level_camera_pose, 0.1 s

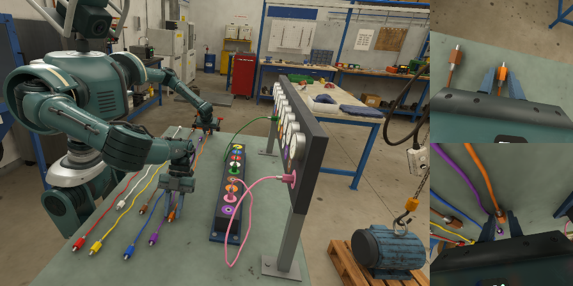R -97 543 613, -8 86 -51, 99 0 -15, 27. L 0 546 1308, 10 82 56, 99 -2 -16, 29. Base. Camera 562, 3 42 91, 100 -7 0
R476636403492586449599500485027 L500636577510582556599498484029 B500500500

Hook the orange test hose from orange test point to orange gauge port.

R476637403493586450599499485000 L500637577511582556599498484000
